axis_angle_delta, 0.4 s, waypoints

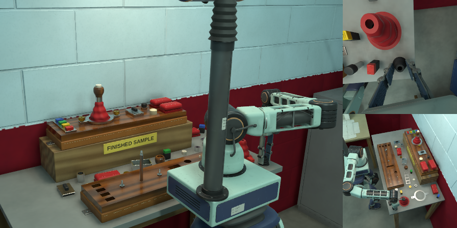R 263 -474 30, 0 0 -100, 18 -98 0, 41. Base. Camera -784 778 751, 77 -55 -32, -57 -82 3

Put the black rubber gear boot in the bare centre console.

position: 0.1 1.3 2.8; rotation: 0.37 -0.72 -0.59 0.9; gripper: 3.5
base: 0.0 0.0 0.0
